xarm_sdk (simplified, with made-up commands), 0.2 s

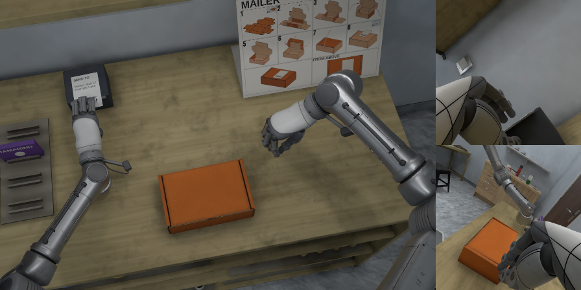R 609 -309 177, -11 14 -99, -2 99 14, 0, tips 18 45 134, 25 55 135, 7 54 135, -12 55 131. L 877 150 76, 86 3 -52, -52 -2 -86, 30, tips 15 -27 134, 25 -74 136, 6 -74 135, -12 -74 131. Base. Camera 162 -68 1298, 40 -8 -91, -20 -98 0
right.set_servo_cartesian([609.3, -308.7, 177.4, 172.0, -5.9, -178.3])
right.set_gripper_position(0)
right.move_thumb(17.6, 44.6, 133.6)
right.move_index(25.1, 55.3, 135.4)
right.move_middle(6.7, 53.8, 135.0)
right.move_ring(-11.6, 54.9, 131.3)
left.set_servo_cartesian([877.1, 150.2, 75.9, -121.1, 0.1, -87.9])
left.set_gripper_position(246)
left.move_thumb(14.8, -27.5, 134.0)
left.move_index(24.8, -73.8, 135.7)
left.move_middle(6.3, -73.6, 135.1)
left.move_ring(-11.6, -74.2, 131.4)
base.move(0.0, 0.0, 0.0)

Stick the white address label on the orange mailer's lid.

right.set_servo_cartesian([609.5, -308.8, 177.3, 172.0, -5.9, -178.3])
right.move_thumb(17.5, 47.2, 132.7)
right.move_index(24.5, 52.9, 134.4)
right.move_middle(6.3, 53.1, 134.4)
right.move_ring(-11.6, 55.7, 131.3)
left.set_servo_cartesian([887.0, 150.5, 76.4, -121.1, 0.1, -87.8])
left.set_gripper_position(241)
left.move_thumb(14.4, -27.6, 133.9)
left.move_middle(6.4, -73.0, 135.2)
left.move_ring(-11.6, -74.3, 131.5)
